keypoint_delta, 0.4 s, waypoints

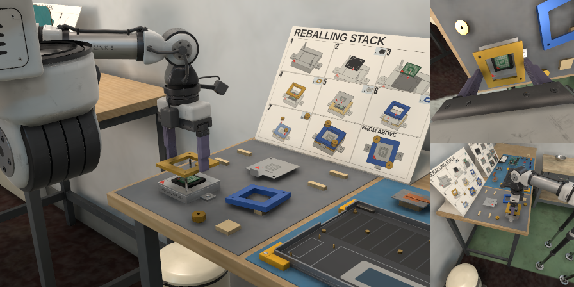R -76 403 1019, 0 100 -1, 68 -1 -74, 89. Base. Camera 471, -2 34 94, 100 5 0

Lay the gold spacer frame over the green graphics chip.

R500511500507501493493501507 B500500500
